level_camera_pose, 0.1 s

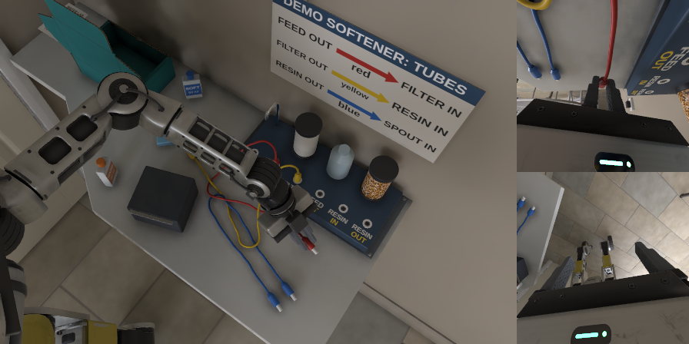R -42 736 -92, 0 100 0, 16 0 -99, 110. L 100 954 303, 46 82 -34, 75 -16 64, 15. Base. Camera 1005, 0 90 44, 100 0 0
R489684227500600500516500401110 L525739326546582466575484564015 B500500500

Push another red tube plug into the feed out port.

L526736330540590482581474552000
